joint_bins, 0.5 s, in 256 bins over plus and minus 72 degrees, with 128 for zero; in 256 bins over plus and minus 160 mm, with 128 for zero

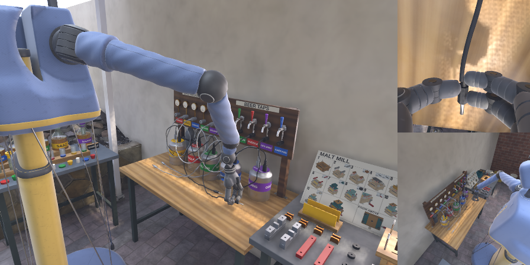R joints 71 53 -120 81 -44 -15 104, 701 -574 65, 9 -16 -98, 96 27 4, 5, tips 0 -16 159, 15 10 160, -15 15 160. Torso joints 938. Base. Camera -211 -1355 845, 61 73 -31, 77 -63 2

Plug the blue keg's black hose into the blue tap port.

149 146 123 153 119 125 96 0 128 128 128 128 127 128 128 128 128 127 128 128 128
